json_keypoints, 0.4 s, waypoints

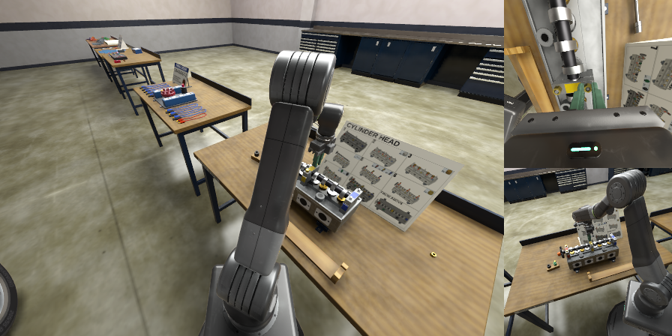R 521 -298 199, 0 0 -100, 59 -81 0, 13. Base. Camera -84 -3 703, 75 -1 -66, -2 -100 0
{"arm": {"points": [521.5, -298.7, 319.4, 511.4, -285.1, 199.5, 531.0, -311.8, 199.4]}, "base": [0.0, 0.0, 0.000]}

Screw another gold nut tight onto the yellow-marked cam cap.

{"arm": {"points": [522.2, -298.2, 318.7, 523.6, -287.8, 198.8, 520.4, -307.7, 198.7]}}
